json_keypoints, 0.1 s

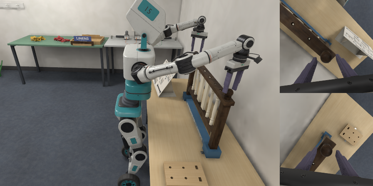R 544 -371 496, -1 1 -100, -88 -48 0, 68. L 549 344 502, 0 1 -100, -78 63 0, 68. Base. Camera 38 -1260 958, 1 87 -49, 100 0 3
{"right": {"points": [545.1, -371.5, 616.0, 582.7, -349.7, 495.9, 505.6, -391.8, 496.2]}, "left": {"points": [549.0, 342.9, 622.0, 515.1, 371.2, 502.1, 583.5, 316.0, 501.9]}, "base": [0.0, 0.0, 0.000]}

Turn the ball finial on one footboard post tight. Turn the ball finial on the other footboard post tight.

{"right": {"points": [535.9, -372.4, 648.0, 574.7, -350.9, 528.2, 497.3, -392.3, 527.9]}, "left": {"points": [531.6, 341.2, 654.0, 499.8, 369.5, 533.5, 568.2, 314.3, 534.5]}}
